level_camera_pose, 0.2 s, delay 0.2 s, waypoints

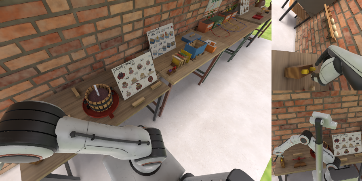R -653 717 158, 5 88 47, -99 0 10, 16, tips 21 41 176, 22 94 178, 9 61 105, -14 58 93, -30 56 84. Base. Camera 862, 0 77 63, 100 0 0
R337679290505588547401500510016t500500500i500500500m500500500r500500500l500500500 B500500500

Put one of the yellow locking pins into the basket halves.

R337683290505588547401500511012t500502501i500498500m500500501r500500502l500500501
